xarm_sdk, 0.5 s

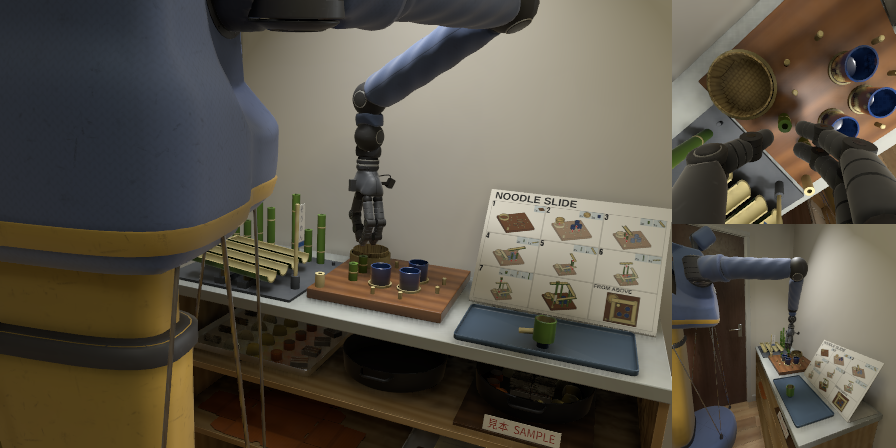R 740 -232 929, -6 0 -100, -79 -61 5, 26, tips 0 -25 176, 15 24 178, -15 24 178. Base. Camera -751 -500 1341, 94 22 -24, 23 -97 3
arm.set_servo_cartesian([739.9, -231.6, 929.2, 177.2, 1.8, -52.5])
arm.set_gripper_position(147)
arm.move_thumb(0.0, -24.9, 176.0)
arm.move_index(15.2, 24.0, 178.0)
arm.move_middle(-15.2, 23.7, 177.8)
base.move(0.0, 0.0, 0.0)

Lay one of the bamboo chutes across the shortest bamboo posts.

arm.set_servo_cartesian([729.0, -213.1, 1043.0, 177.9, 2.0, -55.9])
arm.set_gripper_position(67)
arm.move_thumb(0.0, -18.8, 175.5)
arm.move_index(15.2, 18.3, 177.0)
arm.move_middle(-15.2, 18.5, 176.8)
base.move(0.0, 0.1, 0.0)
